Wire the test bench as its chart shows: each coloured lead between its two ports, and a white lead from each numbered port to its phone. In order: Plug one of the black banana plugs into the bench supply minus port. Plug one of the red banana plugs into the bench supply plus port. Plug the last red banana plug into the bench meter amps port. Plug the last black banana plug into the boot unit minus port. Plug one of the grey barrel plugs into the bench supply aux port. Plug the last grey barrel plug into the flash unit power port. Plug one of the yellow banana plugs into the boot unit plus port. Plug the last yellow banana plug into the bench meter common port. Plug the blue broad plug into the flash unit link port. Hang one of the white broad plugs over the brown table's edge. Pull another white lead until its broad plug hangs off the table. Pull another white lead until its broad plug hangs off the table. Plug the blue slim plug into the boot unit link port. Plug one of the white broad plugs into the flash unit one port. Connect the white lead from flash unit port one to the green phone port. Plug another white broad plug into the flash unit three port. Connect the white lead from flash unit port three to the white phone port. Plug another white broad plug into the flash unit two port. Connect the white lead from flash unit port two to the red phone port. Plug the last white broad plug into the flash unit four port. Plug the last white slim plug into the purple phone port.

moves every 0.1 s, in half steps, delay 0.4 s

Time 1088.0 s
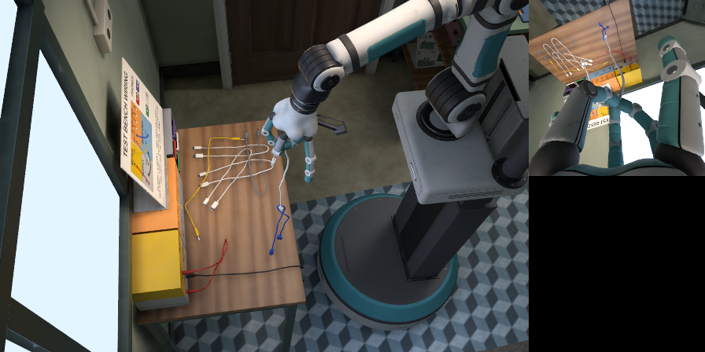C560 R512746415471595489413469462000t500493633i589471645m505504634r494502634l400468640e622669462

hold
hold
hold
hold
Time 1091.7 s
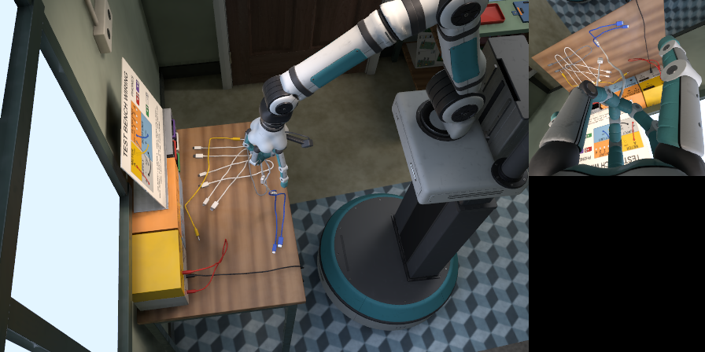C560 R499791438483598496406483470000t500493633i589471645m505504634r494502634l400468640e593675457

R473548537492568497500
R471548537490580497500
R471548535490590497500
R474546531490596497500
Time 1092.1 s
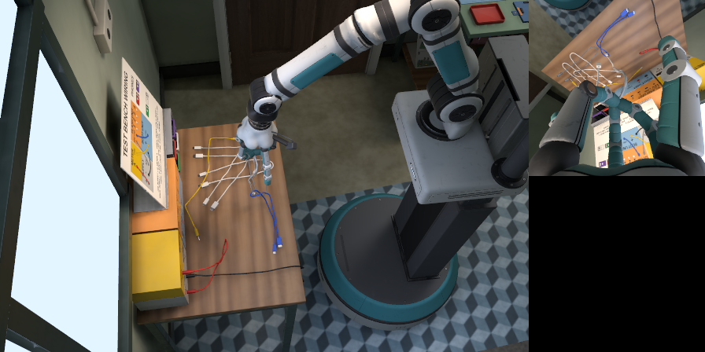C560 R494801447486599498401486492000t500493633i589471645m505504634r494502634l400468640e585679458

R476540527490596497500
R481534526490596497500
R483530526490598497500
R483528524492598497500
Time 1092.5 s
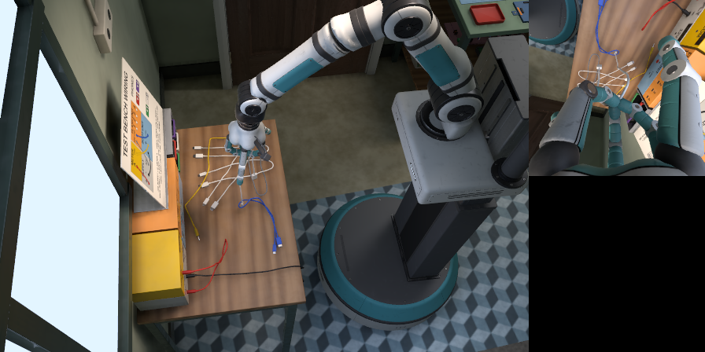C560 R487813455488599500414490549000t500493633i589471645m505504634r494502634l400468640e574686460

R485526522492598497500
R485526520494598499500
R483524520494596499500
R485524520494590499500
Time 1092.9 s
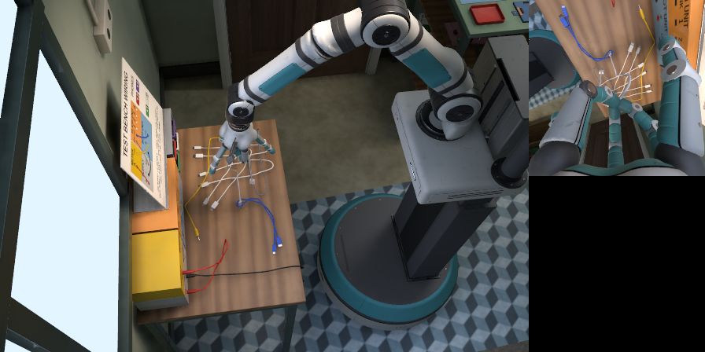C560 R482821460492600500469498595000t500493633i589471645m505504634r494502634l400468640e565692462

R488522519496580500500
R492514513498558500500
R497508508498534500500
R500502504498516500500
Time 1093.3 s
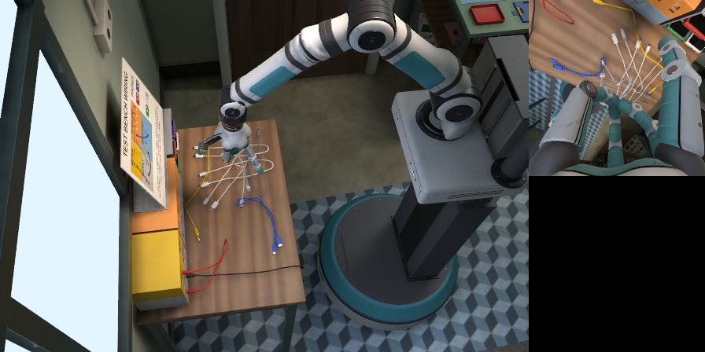C560 R478827465494600500541502591000t500493633i589471645m505504634r494502634l400468640e560698464

hold
R502498502
hold
hold
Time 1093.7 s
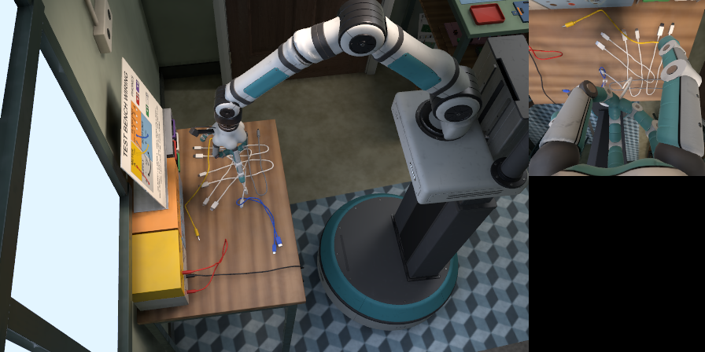C560 R476831467495600500577504564000t500493633i589471645m505504634r494502634l400468640e557702465

R502498500
hold
hold
hold
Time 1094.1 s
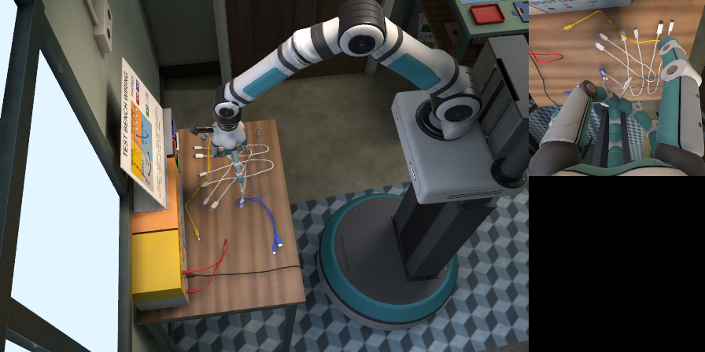C560 R476831468495600500578504562000t500493633i589471645m505504634r494502634l400468640e556702465

hold
hold
hold
hold
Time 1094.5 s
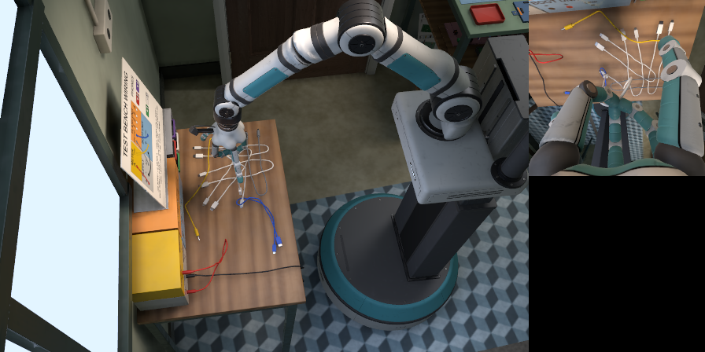C560 R476831468495600500578504562000t500493633i589471645m505504634r494502634l400468640e556702465

hold
hold
hold
hold
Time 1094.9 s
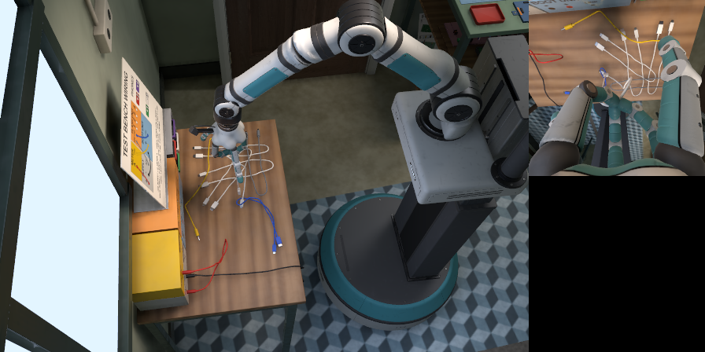C560 R476831468495600500578504562000t500493633i589471645m505504634r494502634l400468640e556702465

hold
hold
R502500500
R500512500500500498500
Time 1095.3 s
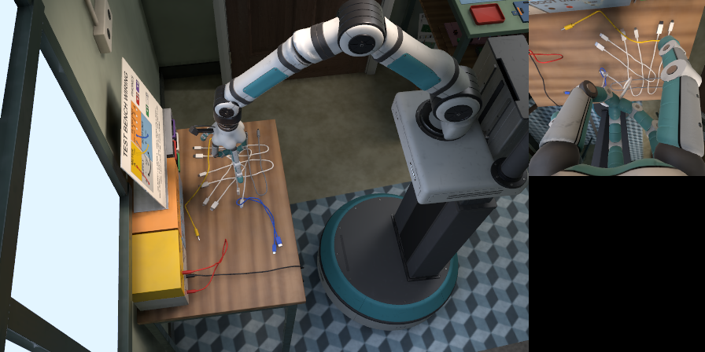C560 R476831468495600500578504562000t500493633i589471645m505504634r494502634l400468640e556702465

R498526500
R496540500500500496500
R494548499499500494500
R493554505
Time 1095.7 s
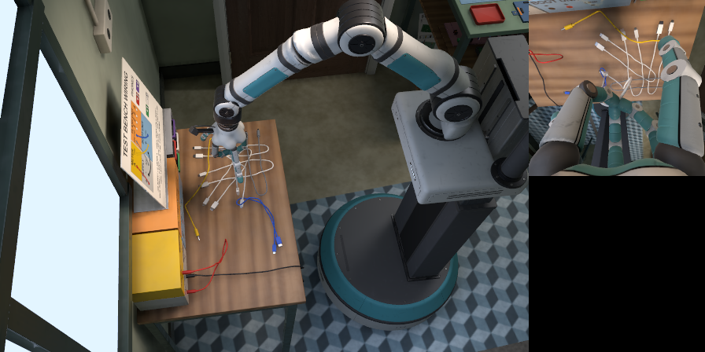C560 R476832468495600500578504562000t500493633i589471645m505504634r494502634l400468640e556703465

R492556513500500498500
R493558525
R490560535500500500500
R489562541
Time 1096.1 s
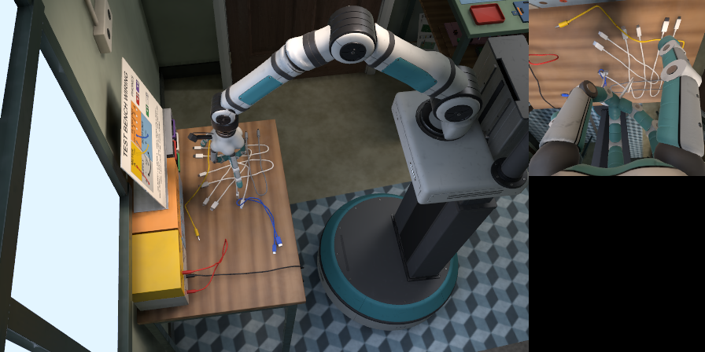C560 R474840467499600500578501562000t500493633i589471645m505504634r494502634l400468640e551709465

R491564541
R491560539
R491558539
R493556537500500500500
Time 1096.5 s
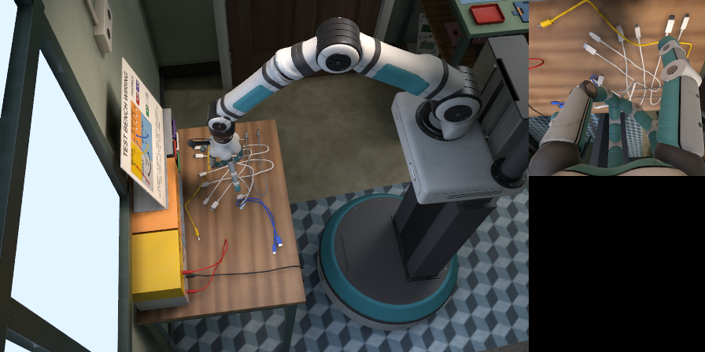C560 R472855473500600500578500562000t500493633i589471645m505504634r494502634l400468640e544722469

R493554537
R494554535
R494554535
R494550533
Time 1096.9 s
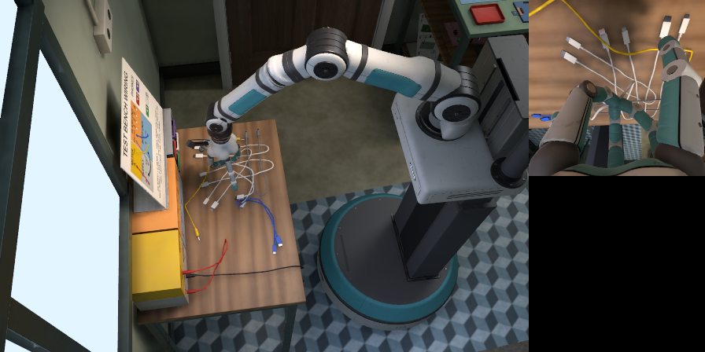C560 R469868481500600500578500562000t500493633i589471645m505504634r494502634l400468640e540734474

R495546528
R498538520
R501526510
R501512504
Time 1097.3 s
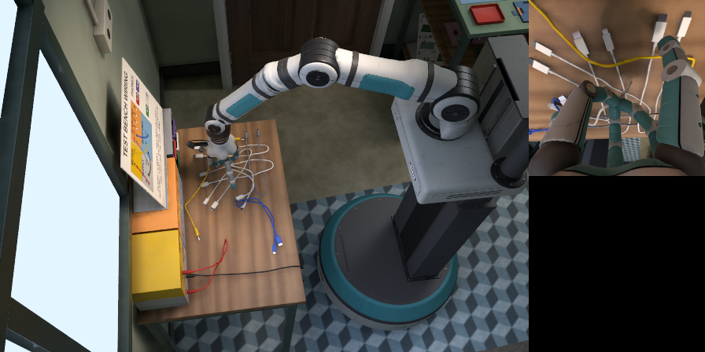C560 R467881489501600500578499562000t500493633i589471645m505504634r494502634l400468640e538747478

hold
R500498500500500502500
hold
hold
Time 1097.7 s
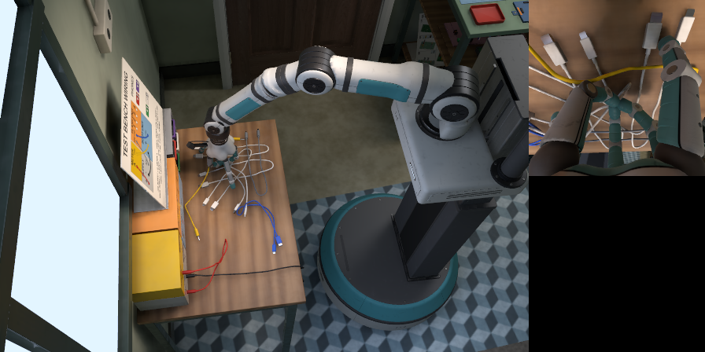C560 R467888493501600500578500562000t500493633i589471645m505504634r494502634l400468640e538754479

hold
hold
hold
R502498498
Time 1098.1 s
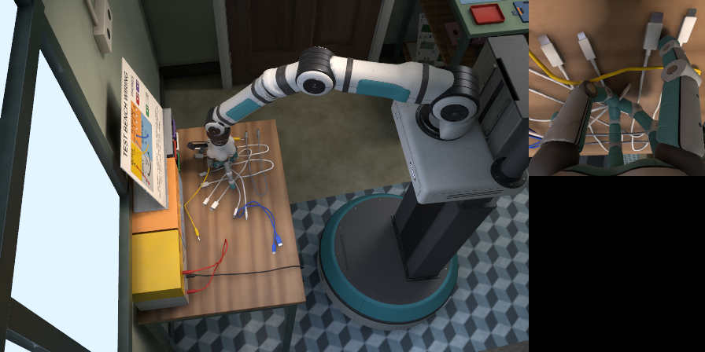C560 R466888493500600500578500562000t500493633i589471645m505504634r494502634l400468640e538754479

hold
hold
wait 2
Rt500512489i502500499m491492490r509492491l499500499
Rt500502494i511497494m498500495r503501495l494498495
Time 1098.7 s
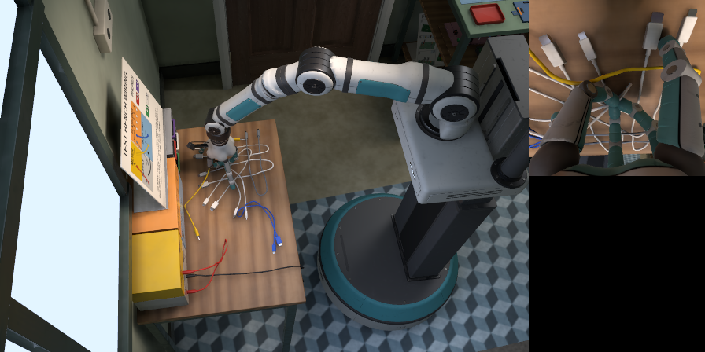C560 R466888493500600500578500562000t500493633i589471645m505504634r494502634l400468640e538754479

Rt500491498i516495490m506511501r495512501l493498495
Rt500488499i516495489m506510498r494513499l491497493
Rt500487501i514495490m508513501r494514501l491497492
Rt500492501i509497492m504507499r496508499l494498495
Rt500497501i506498495m502503500r499503500
Rl496499496
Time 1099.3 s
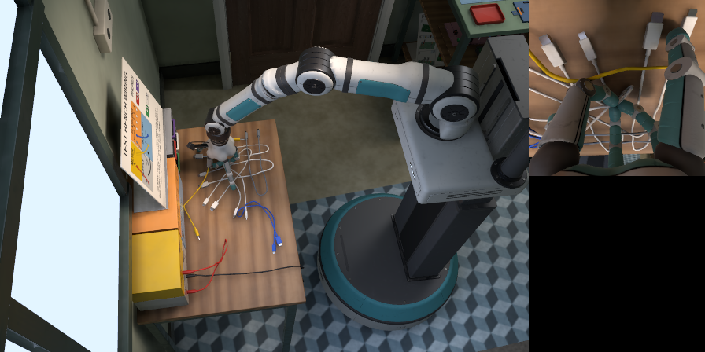C560 R466888493500600500578500562006t500489631i600467639m507508633r492508633l395466636e538754479

Rl498499498
hold
hold
hold
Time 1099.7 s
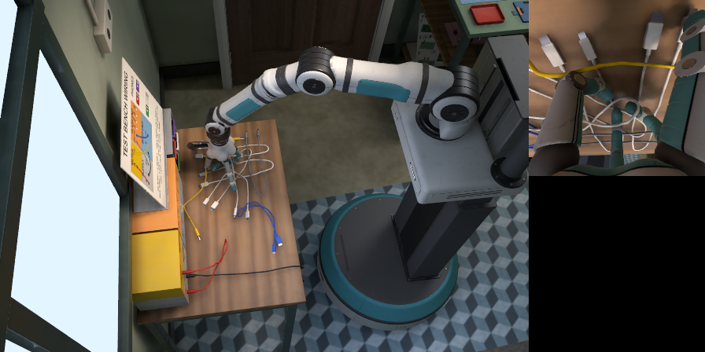C560 R466888493500600500578500562026t500479633i612464629m512517633r488517633l388464630e538754479

R502484500
R502464500t500499500m501501500r499501500
R504436497502500502500t500495500m503504500r497504500
R511418489501500504500t500492500m505507500r495507500
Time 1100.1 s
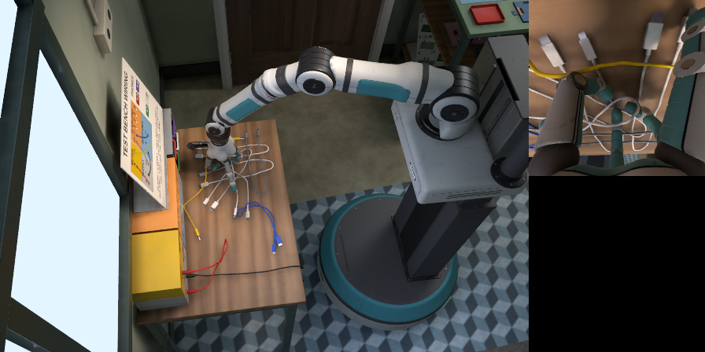C560 R466888493500600500578500562025t500479633i613463629m512516633r488517633l387463629e538754479

R523420477502500512500t500489501m506509501r494509501
R537436464503500521500t500489505m507510505r493509505
R546448455503500525500t500490507m507509508r493509508
R550452452502498529500t500489511m505507509r493510511
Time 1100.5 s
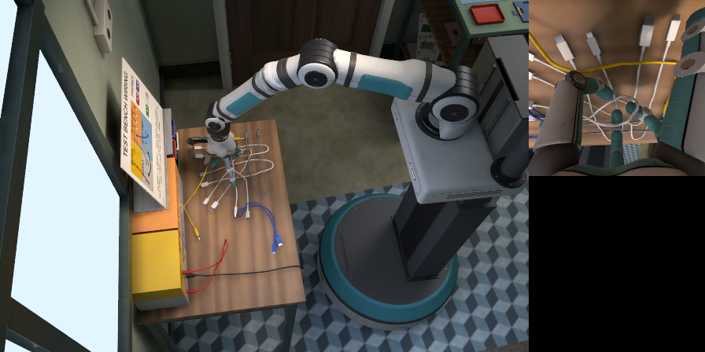C560 R467879492499600500578501562030t500477633i613463629m514518632r487519633l387463629e538746479

R555450448504498535500t500489509m507510510r495507508
R559448445503498539500t500488506m507510507r493510506
R564444437501496542500t500489502m508511504r493509503
R567440434498496546500t500489501m507510501r492511502
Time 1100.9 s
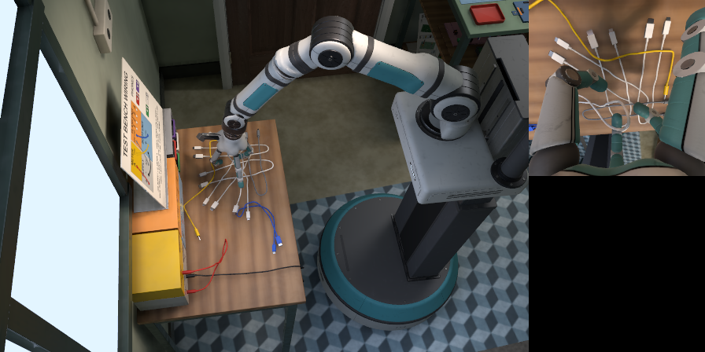C560 R476864483479598503576514563060t500462640i613463629m522530640r478531641l387463629e546719473

R571436430494494548500t500489500m507510500r492510500
R571436430492492549500t500488500m507510500r493510500
R567440434490492547500t500488500m507510500r493510500
R558448443491492541500t500488500m507510500r493510500
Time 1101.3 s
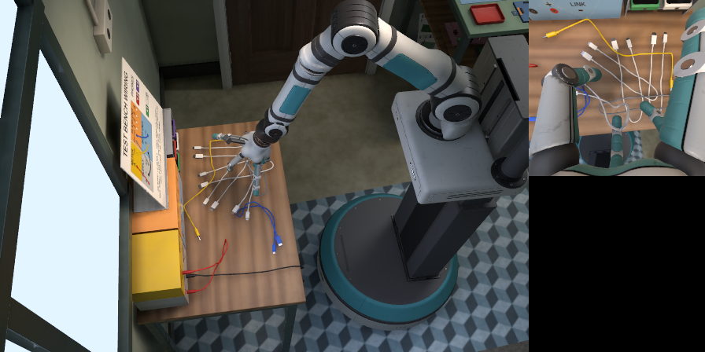C560 R486853471453588503568534565085t500449647i613463629m530541647r471541646l387463629e554705468

R541464459492494529500t500489500m507509500r493510500
R525478475494496519500t500488500m507509500r493509500
R511490489t500490500m507509500r493509500
Rt500490500m507510500r493509500
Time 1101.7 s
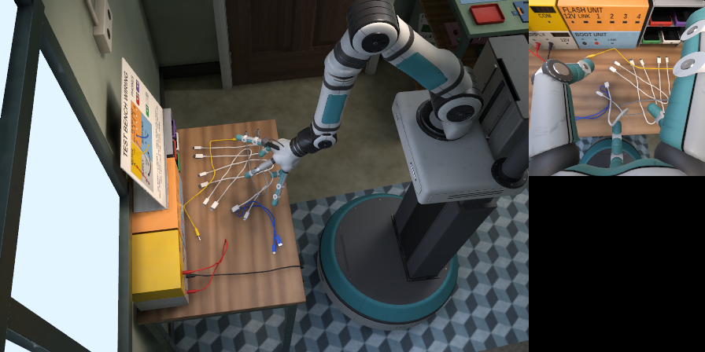C560 R501839457426567495549559565114t500435647i612463629m538552647r462552647l387463629e561697461

Rt500490500m507510500r493510500
Rm506508499r494508499
Rt500495500r497504500
Rt500497500m501501500
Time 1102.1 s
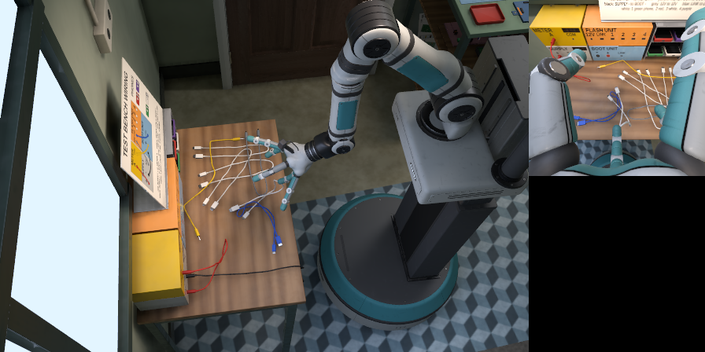C560 R505834451419557491540566563142t500421647i612463629m546564647r454564647l387463629e561697457

hold
R501500504
hold
hold
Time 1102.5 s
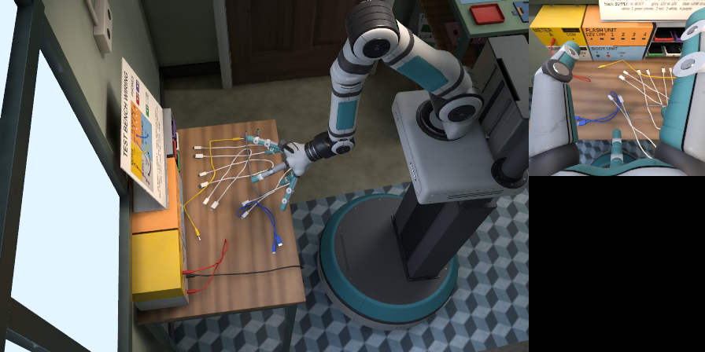C560 R505835451419557491540566563158t500412647i612463629m553573646r447573647l387463629e561697458

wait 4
Ri499500501l501501501
Ri493502506l508503506
Ri483505513l517506513
Ri477508515l523507515
Ri479507512l520506512
hold
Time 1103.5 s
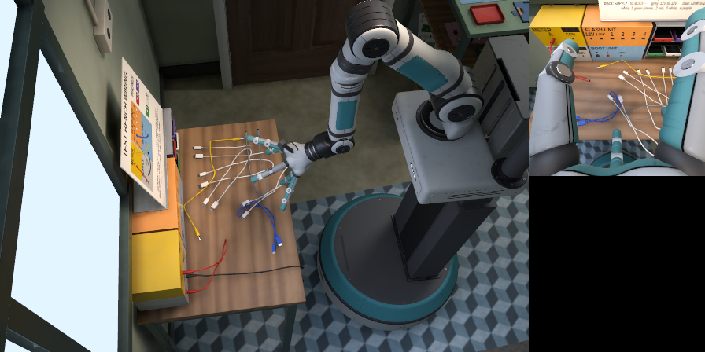C560 R505835452419557491540566563158t500410647i612463629m553573647r447573647l387463629e561697458

hold
hold
hold
R494504499500498496500
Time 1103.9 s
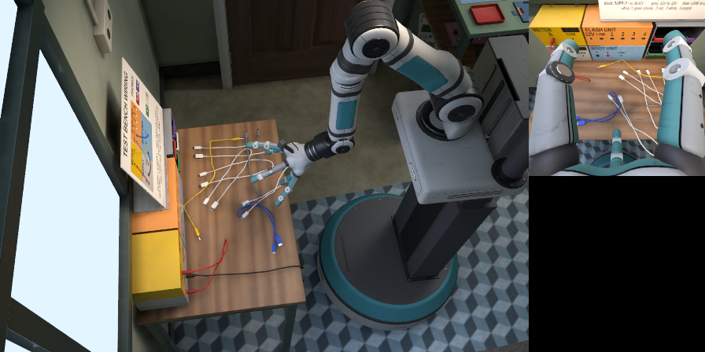C560 R505835452419557491540566563158t500410647i592470644m553573647r447573647l408470644e561697458

R485510494503494488500
R469520488509488477500
R456530482514482466500
R446536477521478458500
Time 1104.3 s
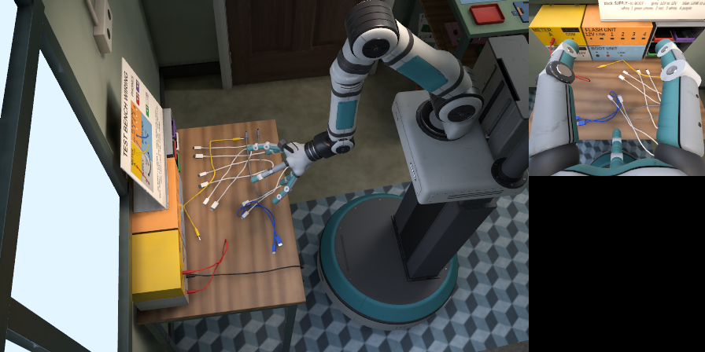C560 R505835452419558491540566564158t500410647i586472646m553573647r447573647l414472647e561697458

R444538477524478457500
R456528480519482464500
R471518488511486475500
R481514492508490481500
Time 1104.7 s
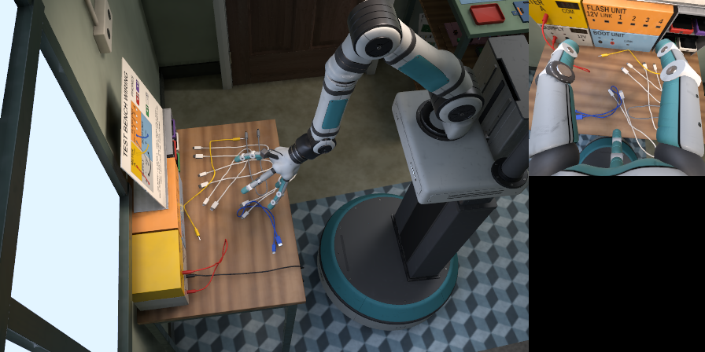C560 R496843448436576490545548576158t500410647i586472646m553573647r447573647l414472647e561696457

R481514494508492481500
R477516491508490481500
R468522484511486475500
R456532478516480466500
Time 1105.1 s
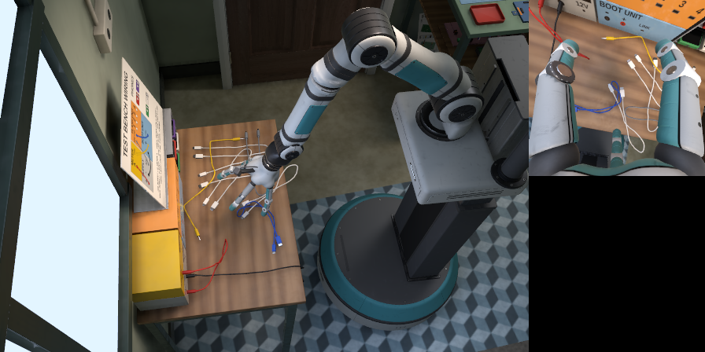C560 R488848444455589493544529585158t500410647i586472646m553573647r447573647l414472647e558700454

R448536477523478461500
R450536480529480463500
R456534480528482469500
R460532481526486473500
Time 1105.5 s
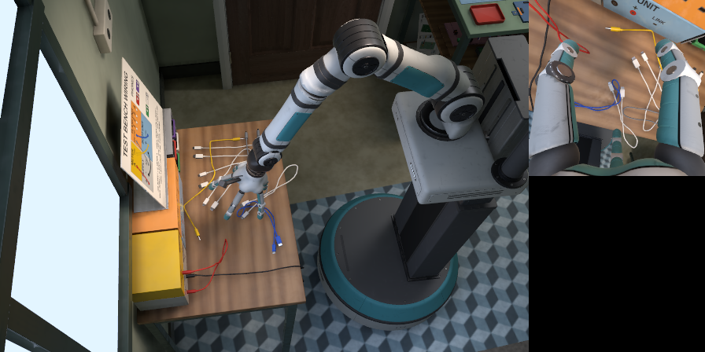C560 R483853441470595497540516590158t500410647i586472646m553573647r447573647l414472647e555705452

R467536486521490478500
R475542491514492486500
R485548494509496491500
R494552497504498497500
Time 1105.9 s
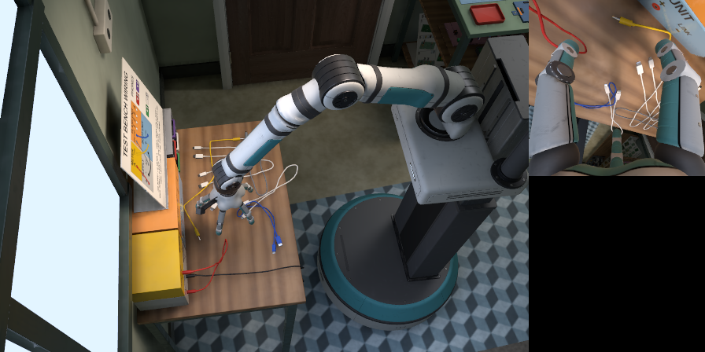C560 R471862436498599517525484596158t500410647i586472646m553573647r447573647l414472647e543729443

R500554500
R500554500
R516540500500500500500
R539520497
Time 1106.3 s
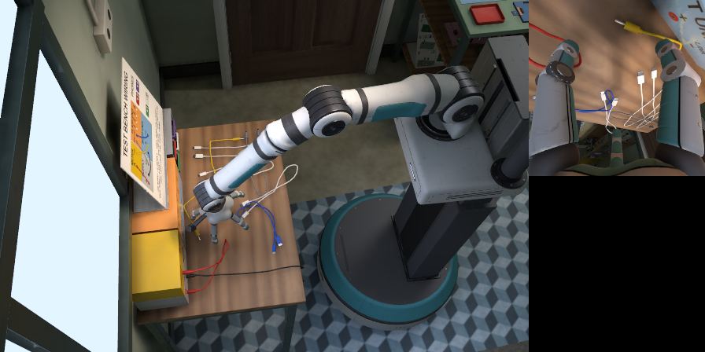C560 R468873434506597525520475595158t500410647i586472646m553573647r447573647l414472647e540747440

R551506492
R556500491
R556498485
R555498481
